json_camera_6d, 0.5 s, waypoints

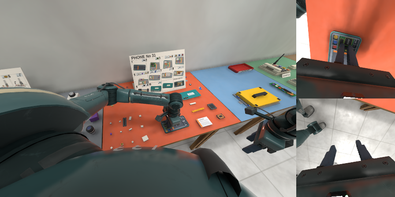R 413 187 407, 0 69 73, 73 -50 47, 56. L 122 155 596, 0 69 73, -30 -69 65, 9. Base. Head 28 47. Camera 557, 0 -68 -73
{"right": {"position": [0.413, 0.187, 0.407], "rotation": [-0.687, -0.529, 0.498, 0.726, -0.499, 0.473], "gripper": 0.056}, "left": {"position": [0.122, 0.155, 0.596], "rotation": [-0.954, 0.218, -0.204, -0.299, -0.694, 0.655], "gripper": 0.009}, "base": [0.000, 0.000, 0.000], "head": [0.493, 0.819]}

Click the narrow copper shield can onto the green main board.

{"right": {"position": [0.413, 0.186, 0.408], "rotation": [-0.687, -0.528, 0.498, 0.726, -0.498, 0.474], "gripper": 0.056}, "left": {"position": [0.122, 0.151, 0.593], "rotation": [-0.954, 0.217, -0.206, -0.299, -0.690, 0.659], "gripper": 0.014}, "base": [0.000, 0.000, 0.000], "head": [0.493, 0.819]}
